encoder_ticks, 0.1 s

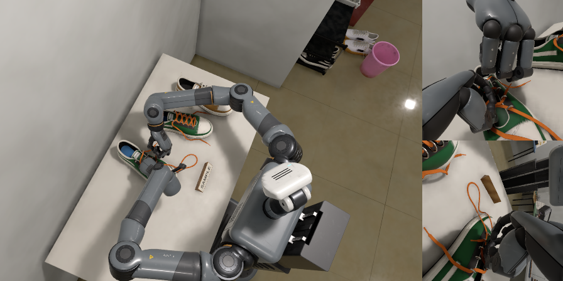R joints 59 45 -62 73 -66 87 22, 526 -43 122, 20 56 -81, -98 6 -21, 4, tips 17 32 107, 25 60 109, 6 44 75, -13 40 67. L joints 85 49 -97 113 -149 57 -76, 516 5 72, 15 -15 -98, -98 10 -17, 0, tips 17 -40 107, 24 -50 108, 6 -44 65, -13 -42 57. Torso joints 656. Base. Camera 238 274 1452, 8 -35 -93, -86 -50 11
2721,2559,1346,2877,1296,3041,2296,4,17,32,107,25,60,109,6,44,75,-13,40,67,3013,2609,944,3338,355,2699,1187,0,17,-40,107,24,-50,108,6,-44,65,-13,-42,57,656,0,0,2048

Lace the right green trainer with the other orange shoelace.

2723,2559,1343,2879,1292,3040,2300,4,17,31,108,25,60,109,6,44,75,-13,41,67,3013,2609,944,3339,355,2699,1188,0,18,-44,105,24,-45,106,6,-45,64,-13,-43,57,656,0,0,2048
